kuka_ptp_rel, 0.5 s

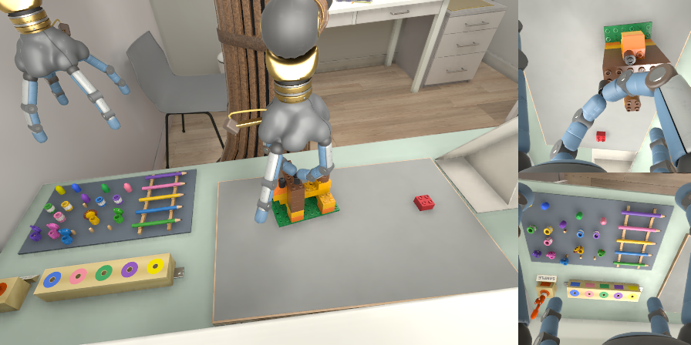R joints 35 43 -88 100 43 -99 -30, 585 -39 269, 0 0 -100, 0 100 0, 195, tips 0 -110 179, 109 0 179, 0 109 179, -109 0 179. L joints -27 -7 50 109 3 -103 66, 455 453 182, 1 5 -100, -3 -100 -5, 2, tips 0 11 163, 126 0 173, 0 -11 163, -116 0 177. Torso joints 612. Base. Camera 807 642 595, -55 -45 -71, -56 82 -9

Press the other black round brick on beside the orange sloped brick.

R: PTP_REL {A1 -0.04, A2 0.01, A3 0.03, A4 -0.06, A5 0.01, A6 0.01, A7 -0.01}
L: PTP_REL {A1 -0.42, A2 -5.78, A3 -9.17, A4 1.64, A5 2.72, A6 3.15, A7 15.62}
L: GRIP(0.0)
